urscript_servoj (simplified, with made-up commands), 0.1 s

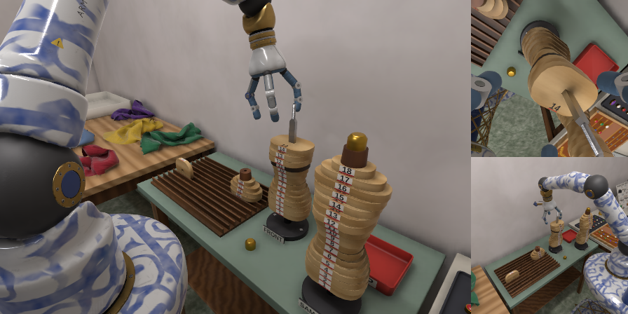R joints -42 35 -41 82 7 72 86, 559 68 1079, 1 -26 -97, 13 -96 26, 96, tips 0 -56 147, 48 28 147, -48 28 146. Torso joints 570. Base. Camera 59 -337 1275, 60 67 -44, 73 -68 -4
servoj([-0.7264, 0.6135, -0.7148, 1.4226, 0.1304, 1.2497, 1.5009])
rq_move(84)
set_thumb([0.000, -0.056, 0.147])
set_index([0.048, 0.028, 0.147])
set_middle([-0.048, 0.028, 0.146])
set_torso([0.570])
set_base([0.000, 0.000, 0.0000])

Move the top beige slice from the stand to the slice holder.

servoj([-0.7216, 0.6380, -0.7409, 1.4746, 0.1415, 1.1978, 1.5806])
set_thumb([0.000, -0.057, 0.147])
set_index([0.049, 0.028, 0.147])
set_base([0.000, 0.000, 0.0002])
